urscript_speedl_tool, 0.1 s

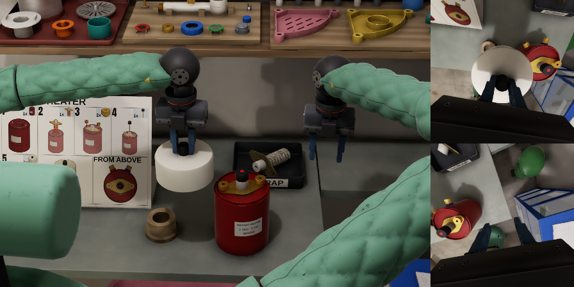R 238 909 1261, -1 100 0, 99 1 -17, 50. L -89 890 1271, 0 100 -1, 99 0 -17, 27. Camera 1182, -1 57 82, 100 2 0

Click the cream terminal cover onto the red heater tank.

speedl(in_tool([-0.005, 0.002, -0.003, 0.00, 0.00, 0.00]), a=5) # right
rq_move(138) # right
speedl(in_tool([0.061, 0.252, -0.049, 0.00, 0.00, 0.00]), a=5) # left
rq_move(255) # left
